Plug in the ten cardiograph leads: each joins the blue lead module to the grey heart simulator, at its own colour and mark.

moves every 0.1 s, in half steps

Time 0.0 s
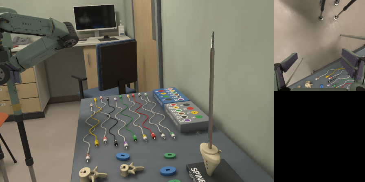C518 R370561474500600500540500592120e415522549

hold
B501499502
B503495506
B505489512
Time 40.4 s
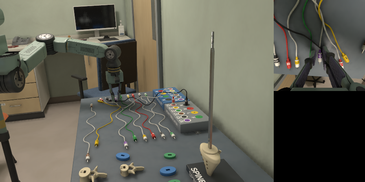C518 R463611574498600507403499474017e377535586

hold
hold
hold
hold
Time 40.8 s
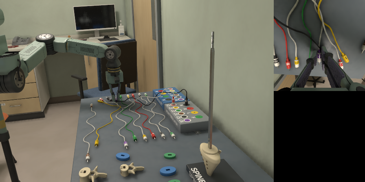C518 R463611574497600507403499474011e377535586

hold
hold
hold
hold
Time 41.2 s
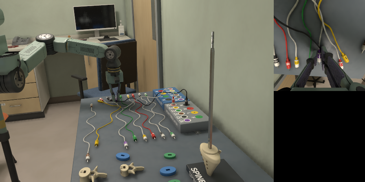C518 R463611574497600507403499474011e377535586

R502490502485496497500
R504474501470492494500
R506462501464492493500
R510458500464494493500
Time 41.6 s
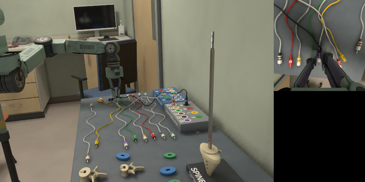C518 R464605574502599486405497470011e373539587

R514460497466494493500
R518462496466494493500
R521462494465494491500
R523462491465494491500
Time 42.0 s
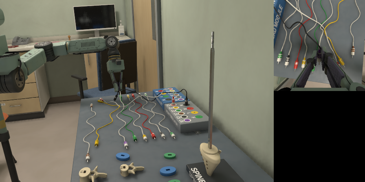C518 R468596573509592461406495467011e373545589

R529462490465494489500
R532464487465494489500
R536464485467494486500
R540462484466492484500
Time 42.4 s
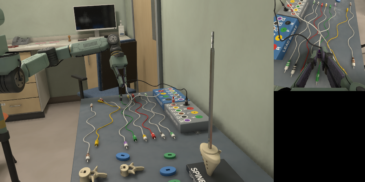C518 R476588570519577440407495464011e376552589

R544462483468492484500
R549464480470490482500
R553466477472488481500
R556466476472486481500
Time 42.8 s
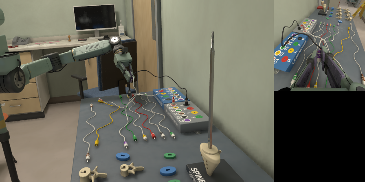C518 R487580565533558426410498457011e380560589

R562466473472484481500
R564470471476480480500
R566474471478476480500e502534498
R567476470478474482500e505532497
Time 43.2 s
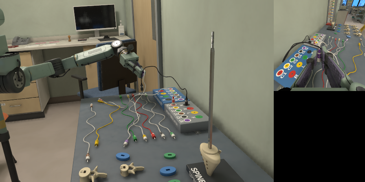C518 R501573559551539424417501445011e382567588

R568482472479472486500e503534495
R566486471481470487500e503532495
R562492471482470489500e501528496
R560494472480470492500
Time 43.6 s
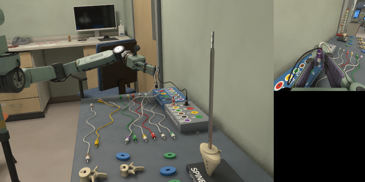C518 R515571553569523432430498428011e384574587

R558500474480468494500
R554506475479468496500
R551510478477470496500
R551514478477470496500
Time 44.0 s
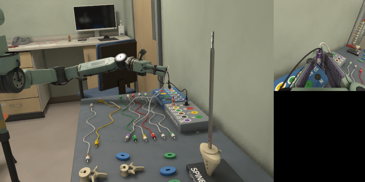C518 R527572548584511446448486416011e386578585

R547518478479470496500
R544524477479470496500
R541530480482470493500
R537536480490468492500
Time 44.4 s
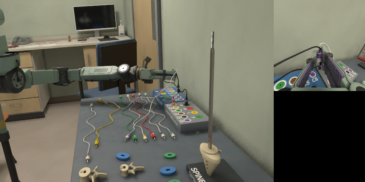C518 R537577543594501466467475409011e390578584

R529538482499466494500
R522536485507466496500
R515534491516466499500
R509532496518466500500
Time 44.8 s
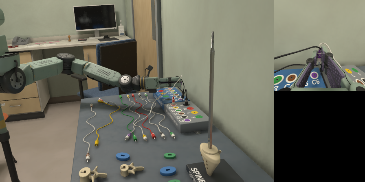C518 R541585540599499490489482402011e400561582

R505528497519466504500
R505528495520468506500
R503526495518468509500
R501526496516470509500
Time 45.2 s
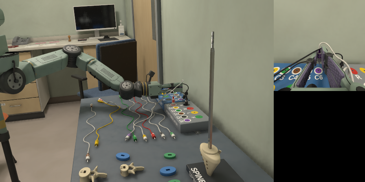C518 R542590540599503513514495401011e411551576

R499516496511480506500
hold
hold
hold
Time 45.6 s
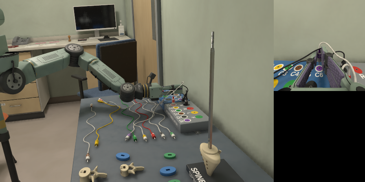C518 R542592539598504520520499402011e414550573

R500482500491514498500
R500464502485528495500
R497456505483534495500
R495458503481534496500
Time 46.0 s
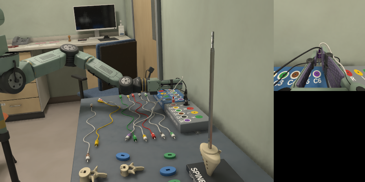C518 R542585540600502501501488401011e407550578

R493458504481534496500
R489456506485536495500
R482454510494536499500
R475454515503536505500
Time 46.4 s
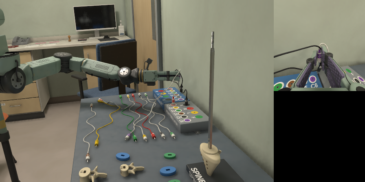C518 R539575541597501475476480405011e396560584

R463454520507538507500
R454460524508538509500
R450474526512536508500
R446484525513536505500
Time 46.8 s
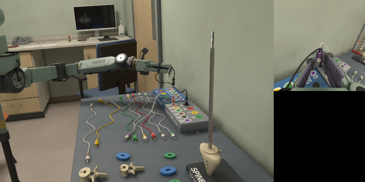C518 R529568546586510451452485413011e387572586

R444490525515534505500
R440494528520532506500
R438496527522532506500
R434498527522532506500
